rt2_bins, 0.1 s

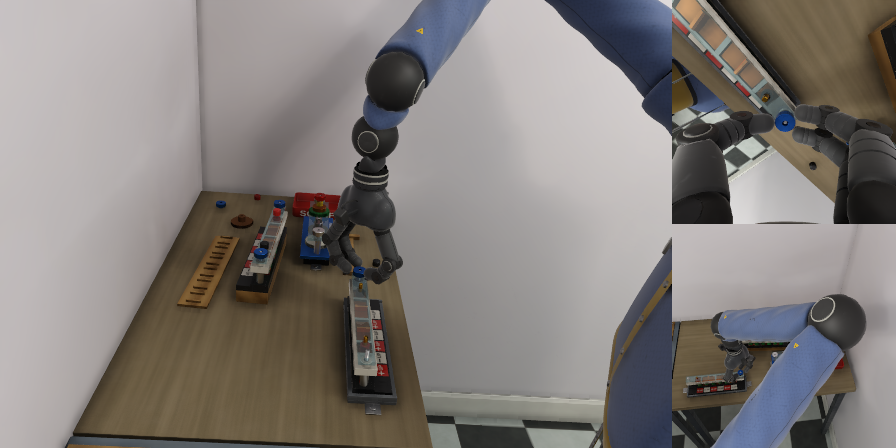R 604 -71 84, 0 0 -100, 97 -24 0, 22, tips 0 -23 159, 15 21 160, -15 22 160. Base. Camera 265 726 611, 40 -80 -45, -87 -48 8

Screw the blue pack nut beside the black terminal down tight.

0 128 128 128 128 128 131 218 128 128 128 128 128 128 128 128 128 128 128 128
